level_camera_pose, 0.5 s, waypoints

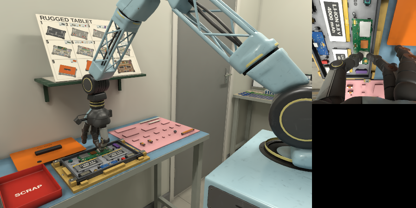R -248 412 856, -2 100 3, -67 -4 74, 7, tips 0 -13 176, 30 94 176, 0 17 178, -30 98 176. Base. Camera 461, 0 25 97, 100 0 0
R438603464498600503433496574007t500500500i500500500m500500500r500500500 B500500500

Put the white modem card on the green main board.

R438603464498600503433496574019t500490500i500528482m500505500r500520487
